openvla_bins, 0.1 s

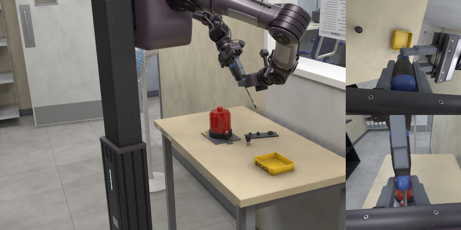R 280 -126 1720, -44 10 89, 87 -19 45, 26. L 264 -156 1737, 37 87 -33, 33 -45 -83, 29. Base. Camera 1476, -5 -95 -31

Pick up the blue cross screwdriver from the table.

128 128 128 128 128 128 129 128 128 128 128 128 128 0 128 128 128
